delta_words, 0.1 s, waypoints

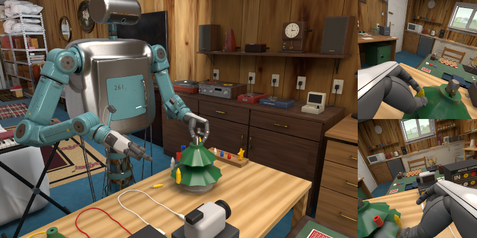R -118 362 797, 75 57 33, 40 0 -92, 41, tips 16 8 124, 15 86 125, 6 43 74. L 75 374 942, -4 59 -80, -100 1 6, 3, tips 16 -34 124, 16 -59 125, 7 -45 62. Base. Camera 1345, 0 29 96, 100 2 0

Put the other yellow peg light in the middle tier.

R right 1 up 1 ccw 1 open 1t500500500i500500500m500500499 L up 1 close 3t500499500i500501500m500500500 B500500500
